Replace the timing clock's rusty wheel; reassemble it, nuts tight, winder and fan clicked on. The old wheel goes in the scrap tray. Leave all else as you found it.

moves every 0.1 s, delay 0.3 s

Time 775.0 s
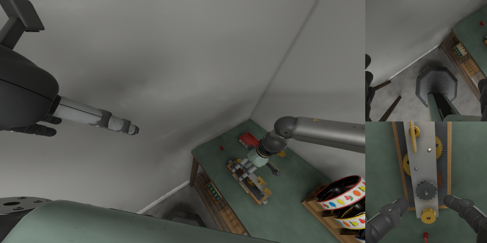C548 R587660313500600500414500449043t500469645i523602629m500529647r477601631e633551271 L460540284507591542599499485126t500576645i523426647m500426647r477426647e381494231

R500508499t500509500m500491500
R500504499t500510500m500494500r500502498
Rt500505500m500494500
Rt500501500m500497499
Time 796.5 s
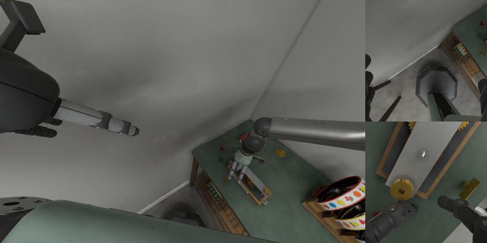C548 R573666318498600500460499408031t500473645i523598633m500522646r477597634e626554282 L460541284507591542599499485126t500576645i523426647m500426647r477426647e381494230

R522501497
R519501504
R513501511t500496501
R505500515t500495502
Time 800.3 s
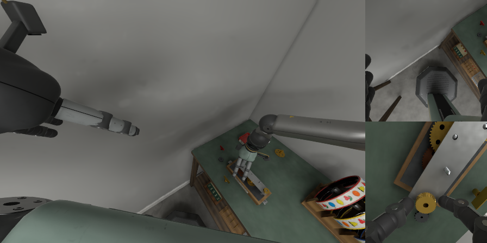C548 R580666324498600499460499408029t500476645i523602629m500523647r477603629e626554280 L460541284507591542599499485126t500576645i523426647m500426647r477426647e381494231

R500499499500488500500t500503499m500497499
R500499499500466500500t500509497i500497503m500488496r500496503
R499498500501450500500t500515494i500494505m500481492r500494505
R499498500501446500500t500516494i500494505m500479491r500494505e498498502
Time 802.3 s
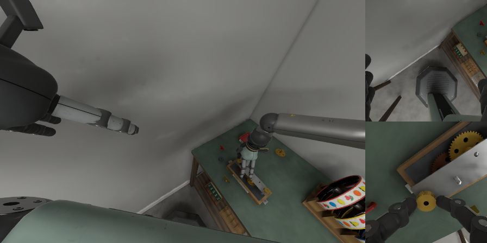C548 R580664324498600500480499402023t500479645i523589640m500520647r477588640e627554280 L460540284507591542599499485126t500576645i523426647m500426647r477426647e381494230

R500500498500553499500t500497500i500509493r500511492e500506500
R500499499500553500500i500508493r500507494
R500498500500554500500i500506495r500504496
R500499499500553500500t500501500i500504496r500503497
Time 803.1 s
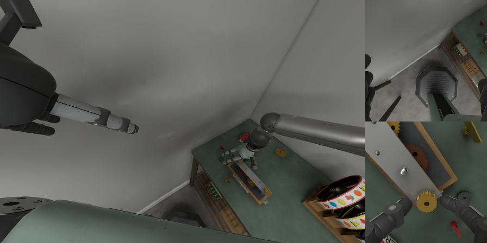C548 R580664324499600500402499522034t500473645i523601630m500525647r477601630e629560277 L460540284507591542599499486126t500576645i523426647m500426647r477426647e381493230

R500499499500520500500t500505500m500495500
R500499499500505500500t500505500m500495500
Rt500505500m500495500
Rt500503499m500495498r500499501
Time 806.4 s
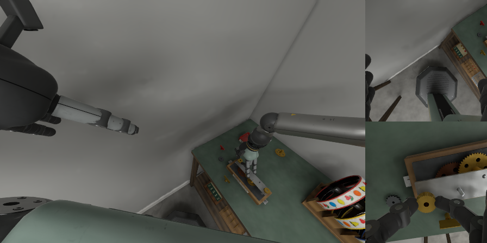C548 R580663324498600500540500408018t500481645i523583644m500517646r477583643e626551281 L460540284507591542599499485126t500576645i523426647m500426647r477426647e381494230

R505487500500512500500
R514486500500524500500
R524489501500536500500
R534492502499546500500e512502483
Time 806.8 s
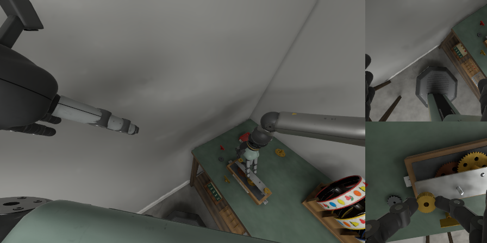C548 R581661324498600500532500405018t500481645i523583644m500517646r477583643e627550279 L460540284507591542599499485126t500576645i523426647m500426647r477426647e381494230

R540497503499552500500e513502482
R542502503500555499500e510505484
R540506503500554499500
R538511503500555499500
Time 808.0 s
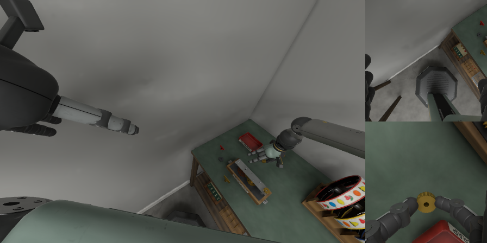C548 R620676328498600499405499532018t500481645i523583644m500517646r477583643e635563267 L460540284507591542599499485126t500576645i523426647m500426647r477426647e381494230

R499502499501503500500
hold
hold
hold
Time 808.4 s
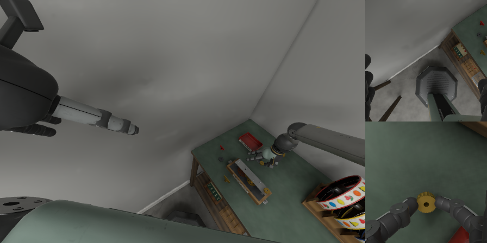C548 R621681328499600500413499550018t500481645i523583644m500517646r477583643e634567268 L460540284507591542599499485126t500576645i523426647m500426647r477426647e381494230

hold
R499498500
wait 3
R499502499
R500506499t500511496i500505497m500484494r500504497
R500508499t500504499i500502499m500494499r500502499
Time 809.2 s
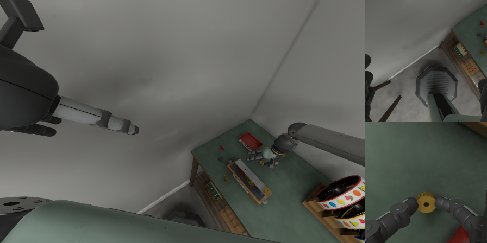C548 R621681328499600500413499549018t500481645i523583644m500517646r477583643e634567268 L460540284507591542599500485126t500576645i523426647m500426647r477426647e381494230

R500506500t500499500i500500501m500501500r500501500
hold
Rt500499500m500500499
Rt500499500m500500499
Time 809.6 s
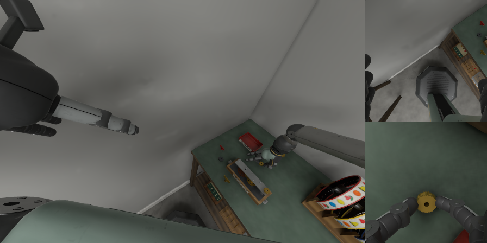C548 R621684328499600500413499549020t500481645i523584643m500519647r477584643e633568269 L460540284507591542599500485126t500576645i523426647m500426647r477426647e381494230

Rt500496500i500505497m500502500r500504497
Rt500492500i500510494m500507500r500509494
Ri500512492r500511493
R499498498500501500500t500495500i500510493m500504500r500512492
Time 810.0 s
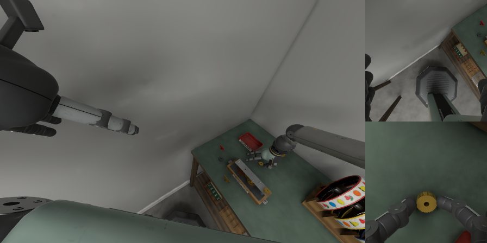C548 R621684328499600500413499549023t500479645i523582644m500520646r477584643e633569269 L460540284507591542599500485126t500576645i523426647m500426647r477426647e381494230

R498492497500503500500t500498500r500509493
R497484494500507500500i500510492r500508494
R494480486500515500500
R489478478500524500500i500507494
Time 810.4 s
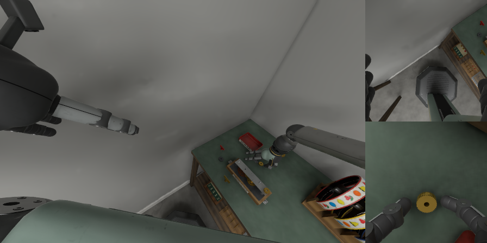C548 R621683328499600500414499551036t500472645i523593637m500526646r477597634e634568268 L460540284507591542599500485126t500576645i523426647m500426647r477426647e381494230

R485476468500532500500i500504497r500502498e514490473
R482473461500539500500e515487468
R479471457499543500500
R479472456499544500500i500501499
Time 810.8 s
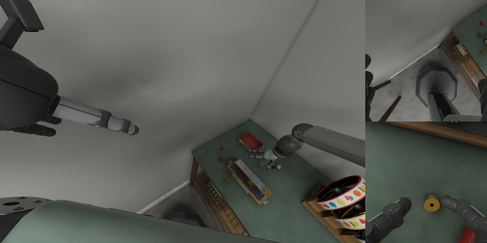C548 R617674319499600500436499576036t500472645i523602630m500526646r477601631e639564259 L460540284507591542599500485126t500576645i523426647m500426647r477426647e381494230

R480474459500542500500r500503497
R481478462500538501500
R484482467499532501500
R487487472499527500500
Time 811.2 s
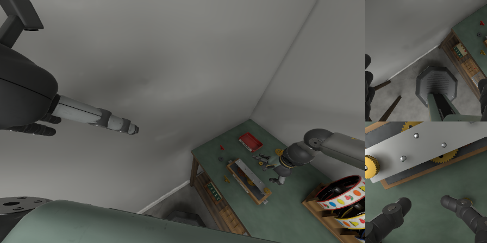C548 R609662301500600501493499600036t500472645i523601631m500526646r477600631e644560244 L460540284507591542599499486126t500576645i523426647m500426647r477426647e381494231

R490493479499521500500
R492498485499515501500
R495500491
R498500497500502500500
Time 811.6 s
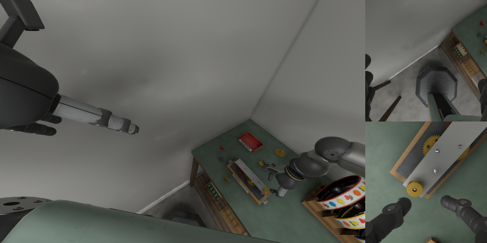C548 R603656290499600500531500595036t500472645i523601631m500526646r477601631e645559237 L460540284507591542599500485126t500576645i523426647m500426647r477426647e381493231

hold
hold
R499506499
R499513499
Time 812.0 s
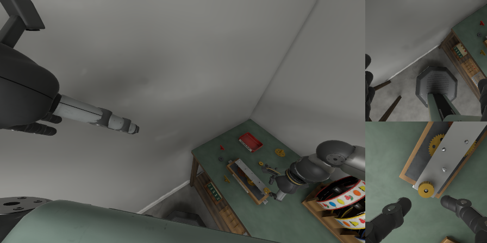C548 R602657287499600500540501591036t500472645i523601631m500526646r477601631e646559234 L460540284507591542599500485126t500576645i523426647m500426647r477426647e381493231

R499516499
R499516499t500502500m500499500r500502498
R499513500t500505500m500495500
R500508499t500509500m500492500
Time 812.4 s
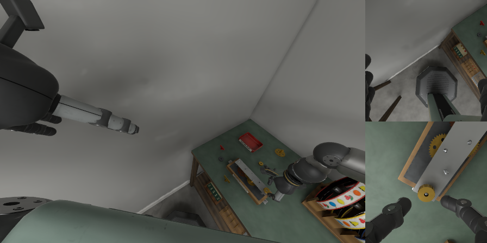C548 R602661287499600500540501592036t500472645i523601631m500526646r477601631e646560236 L460540284507591542599500485126t500576645i523426647m500426647r477426647e381493231

R500504499t500502500m500496500
Rt500507498i500500499m500490497r500502499
Rt500501500i500502498m500499500r500503497
Rt500505500i500502498
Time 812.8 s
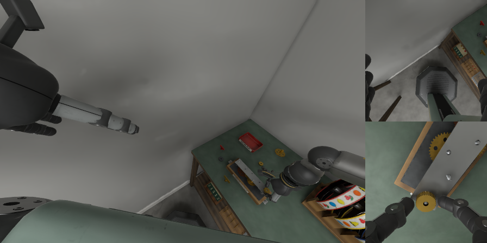C548 R602665287499600500540501592026t500477645i523601631m500521646r477600632e645562237 L460540284507591542599500485126t500576645i523426647m500426647r477426647e381493231

R499499499500496500500t500505499i500502498m500492498r500501499
R499499499500477500500t500515494i500499500m500477490r500495504
R499499500500456500500t500516493i500496504m500474488r500494505e500496504
R499499499500446500500t500517493i500494504m500474488r500494505
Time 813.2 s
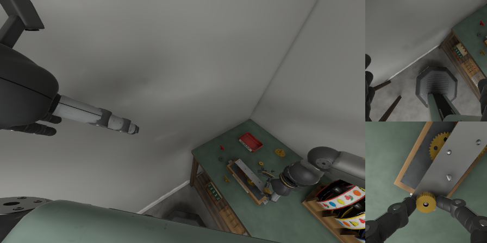C548 R602666287499600500540501592022t500479645i523600632m500519646r477602630e645562237 L460540284507591542599500485126t500576645i523426647m500426647r477426647e381494231

R499498499501445500500t500518492i500495504m500471486r500494505
R499498499501444500500t500521490i500494504m500469483r500493505
R499498499500444500500t500522490i500493504m500467482r500493505
R499498499500444500500t500523489i500495503m500466481r500493504
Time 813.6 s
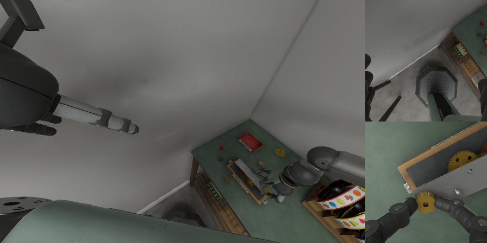C548 R602666287499600500467500594018t500481644i523593637m500517645r477596635e645561237 L460540284507591542599500485126t500576645i523426647m500426647r477426647e381493231

R499499499500445500500i500495503r500493504
R499498499501445500500i500494503r500493504e499497502
R499498499501444500500i500495503r500493504
R499499499500444499500i500496502r500493503
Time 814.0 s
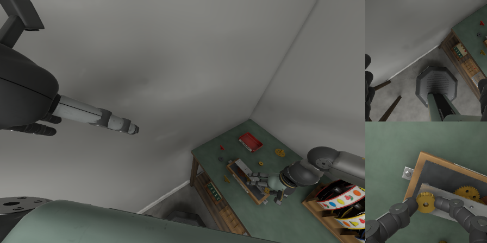C548 R602666287499600500408499539017t500481644i523587641m500516645r477587640e645561237 L460540284507591542599500485126t500576645i523426647m500426647r477426647e381494231

R499499499500445499500t500518493m500473488r500497502
R499498499500445500500t500506498i500501500m500490497r500502499
R499498499500448500500t500499500i500502499m500500501r500505498
R499499499500467500500m500501500
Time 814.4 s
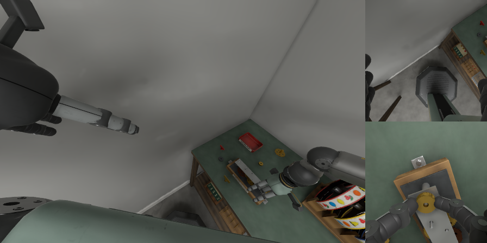C548 R602666287499600500409499458017t500481644i523582644m500517645r477580644e645561238 L460540284507591542599500485126t500576645i523426647m500426647r477426647e381494231

R499499500501488500500r500502499
Rt500500499m500500499
Rt500499499m500501499
R498499499
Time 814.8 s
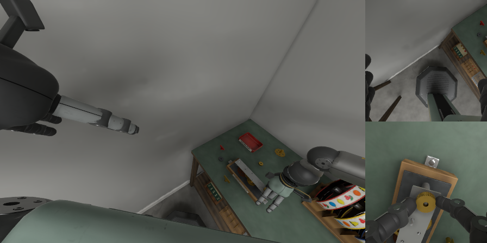C548 R602666287499600500441499420022t500479644i523583643m500519646r477585642e645561237 L460540284507591542599500485126t500576645i523426647m500426647r477426647e381494231

R489499497t500499500e499497508
R480500495t500499500e498499513
R478500493
R483499489499500500500
R492499485t500504499
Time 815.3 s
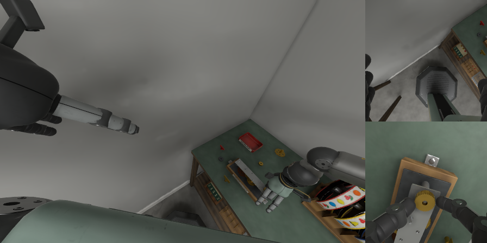C548 R599666287499600501441500420026t500476644i523583643m500520645r477584642e645560240 L460540284507591542599500485126t500576645i523426647m500426647r477426647e381494231

R500499481t500505499
R509500482
R517500485
R520501492
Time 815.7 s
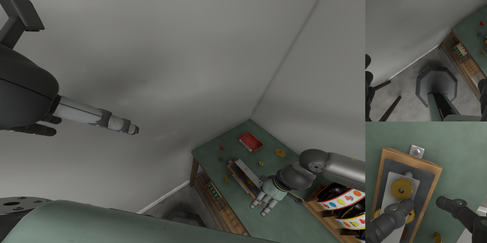C548 R594666283499600500441500419026t500476644i523583643m500520645r477584642e645561239 L460540284507591542599499485126t500576645i523426647m500426647r477426647e381494230

R519501500
R513500508t500497501
R506499513t500496501
R497499516t500496501
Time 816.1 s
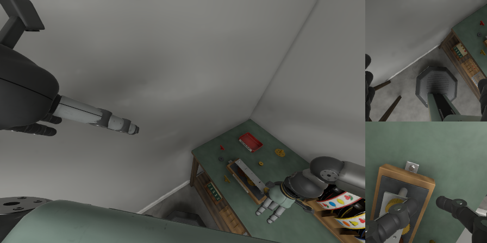C548 R600666278499600500441499419021t500481643i523583643m500520645r477584642e646560231 L460540284507591542599499485126t500576645i523426647m500426647r477426647e381494231

R490498518t500495501
R481498517t500494502
R474498511
R477499499t500503500
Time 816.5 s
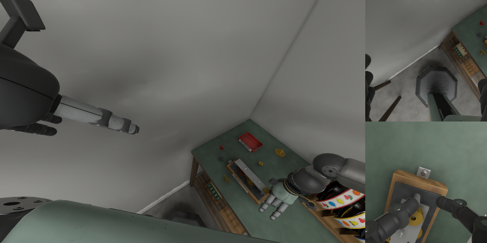C548 R603666283500600499440499420022t500480643i523583643m500520645r477584642e645560235 L460540284506591542599500485126t500576645i523426647m500426647r477426647e381494232

R483499490t500505499
R493499484t500505499i500501499r500501499
R502499482t500503499i500505497m500501500r500505497
R510500484
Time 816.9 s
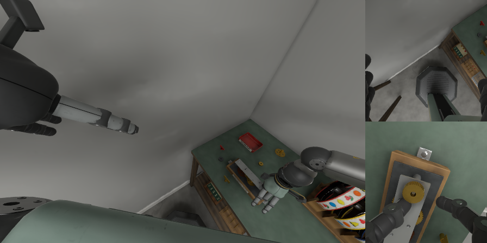C548 R595666285499600500440499420028t500474645i523583643m500520645r477584642e645562241 L460540284507591542599499486126t500576645i523426647m500426647r477426647e381494230

R516500485t500501500
R520501492t500498501
R519501500t500496501
R514500508t500495502
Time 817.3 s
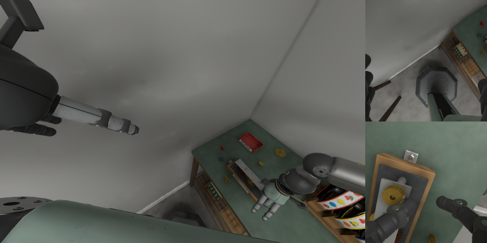C548 R596665279499600500441499419022t500481643i523587640m500521645r477588640e646561234 L460540284507591542599499485126t500576645i523426647m500426647r477426647e381494231

R507499513t500495501
R498499517t500494501
R490499517t500494501
R482499516
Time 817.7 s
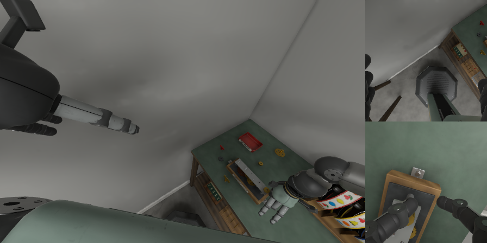C548 R602666280499600500441499420023t500480644i523588640m500521645r477589640e646560232 L460540284507591542599500485126t500576645i523426647m500426647r477426647e381494231

R476499509e496501525
R478499499t500504500
R484498491t500505499
R493499485t500505499
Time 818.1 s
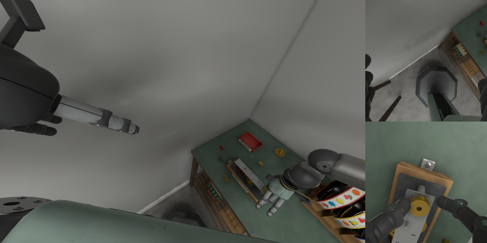C548 R600666286499600500440500420031t500472645i523588640m500521645r477589640e644561238 L460540284506591542599500485126t500576645i523426647m500426647r477426647e380494231

R501499482t500504499
R510500483t500504499
R517501486
R520501492
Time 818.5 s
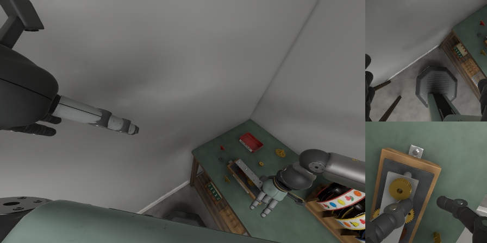C548 R594665282499600500441500419028t500475645i523588640m500521645r477589640e645561239 L460540284507591542599499485126t500576645i523426647m500426647r477426647e381494231

R519500500
R514500508t500496502
R506499514t500496502
R498499517
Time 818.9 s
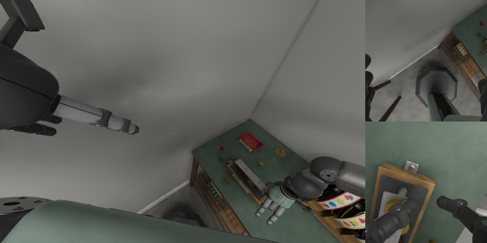C548 R599665278499600500441499419021t500482643i523588640m500521645r477589640e646560232 L460540284507591542599499485126t500576645i523426647m500426647r477426647e381494231

R490499518t500495502
R481499516t500495501
R475499510
R477498499t500504499
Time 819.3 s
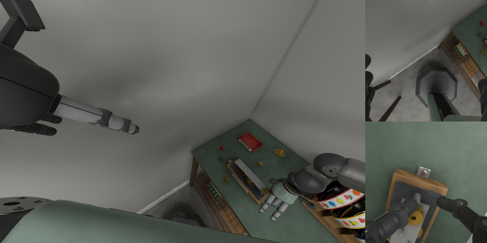C548 R603666282499600499440499420023t500480644i523588640m500521645r477589640e646560233 L460540284507591542599500485126t500576645i523426647m500426647r477426647e381494231

R484498491t500506498
R493499485t500506498
R501500482
R509500483t500504499
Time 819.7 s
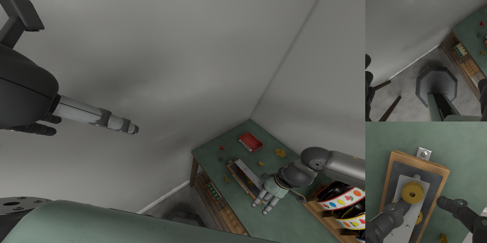C548 R595665285499600500440499420030t500473645i523588640m500521645r477589640e645562240 L460540284507591542599499486126t500576645i523426647m500426647r477426647e381494230

R516500486
R519500493
R519500500t500497501
R514500508t500496502
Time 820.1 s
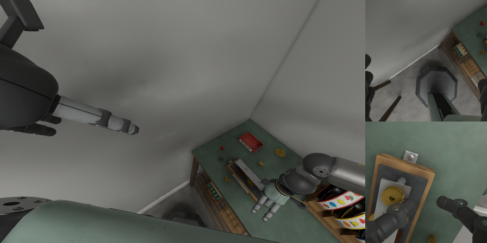C548 R596665279499600500441499419022t500481643i523588640m500521645r477589640e646561234 L460540284507591542599499485126t500576645i523426647m500426647r477426647e381494231

R506500513t500495502
R497499517t500495502
R490499518t500494501
R481498517t500494502e497500525
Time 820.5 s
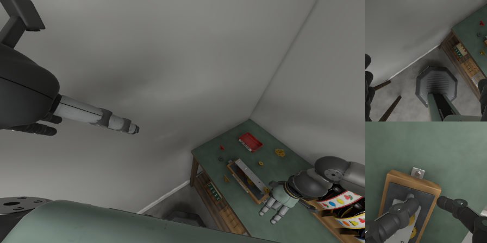C548 R602666280499600500440499420022t500481643i523588640m500521645r477589640e646560232 L460540284507591542599500485126t500576645i523426647m500426647r477426647e381493231

R474498512t500497500
R477499500t500503499
R483499491t500505499
R493499485t500505499
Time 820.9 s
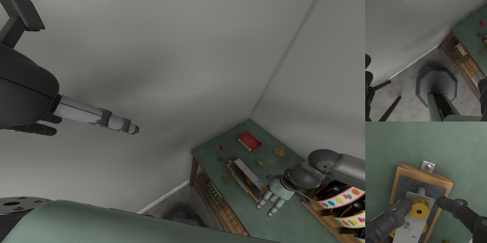C548 R598666286499600500440500420032t500471646i523588640m500521645r477589640e644561241 L460540284506591542599500486126t500576645i523426647m500426647r477426647e380494231

R501499482i500502498r500502498
R509500483i500506496m500501501r500505496
R517500485
R520500493
